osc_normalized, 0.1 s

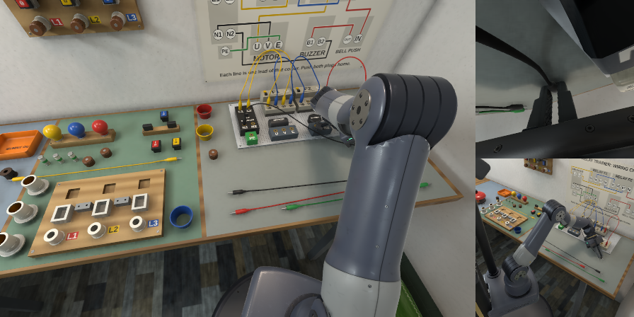R 597 -54 15, 11 -76 -64, 99 14 0, 11. Base. Head 20 52. Camera 11 179 545, 58 21 -79, 34 -94 0

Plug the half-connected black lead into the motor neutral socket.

[0.000, 0.000, 0.000, 0.000, 0.000, 0.000, 1.00, 0.000, 0.000, 0.000, 0.000, 0.000]
